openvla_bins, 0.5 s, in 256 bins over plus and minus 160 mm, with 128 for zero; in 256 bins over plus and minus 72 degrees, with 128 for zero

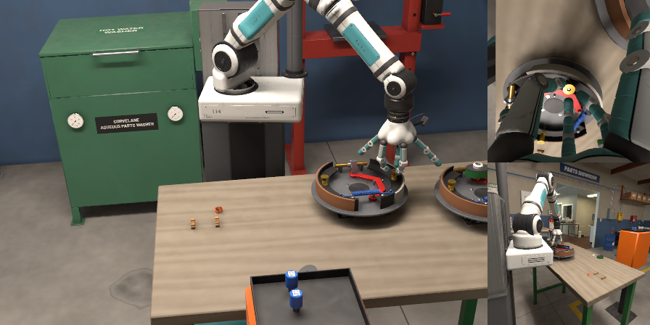R 432 12 1802, 6 88 47, -43 45 -78, 27, tips 0 -21 147, 112 -36 130, 13 17 146, -13 17 146, -109 -36 132. Base. Camera 1006, -4 -88 -48

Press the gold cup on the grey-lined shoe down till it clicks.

128 126 127 129 127 129 37 128 131 128 128 128 128 126 126 128 130 126 128 128 128 128 128 128 128
